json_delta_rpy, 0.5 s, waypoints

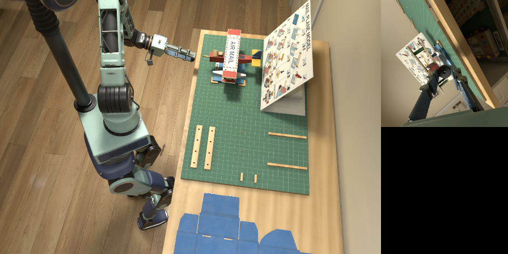R 422 229 943, 80 -51 -32, -9 43 -90, 35. Base. Camera -19 -759 2176, 20 46 -87, 91 -42 -1

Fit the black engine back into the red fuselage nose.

{"arm": {"position": {"x": 10.0, "y": -6.9, "z": 10.0}, "rotation": {"roll": -24.9, "pitch": -5.0, "yaw": 4.5}, "grip": 0.18}}
